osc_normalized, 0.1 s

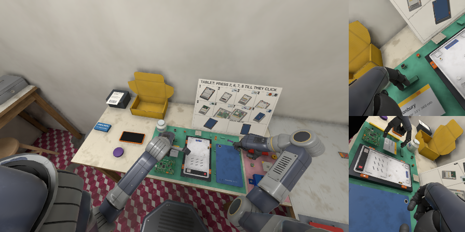R 412 -253 108, 0 1 -100, 42 91 1, 14, tips 17 26 106, 17 67 107, 6 43 74, -10 40 66, -22 39 59. L 412 91 52, 0 0 -100, -100 0 0, 74, tips 15 -2 124, 24 -91 126, 7 -91 125, -10 -40 66, -21 -39 60. Base. Camera 107 13 697, 62 11 -78, 18 -98 0

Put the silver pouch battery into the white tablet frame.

[0.000, 0.000, 0.000, 0.000, 0.000, 0.000, 0.70, 0.000, 0.000, 0.000, 0.000, 0.000, 0.000, 0.000, 0.000, 0.000, 0.000, 0.000, 0.000, 0.000, 0.000, 0.000, 0.000, 0.000, 0.000, 0.000, 0.000, 0.000, -0.53, 0.000, 0.000, 0.000, 0.000, 0.000, 0.000, 0.000, 0.000, 0.000, 0.000, 0.000, 0.000, 0.000, 0.000, 0.000, 0.000, 0.000, 0.000]
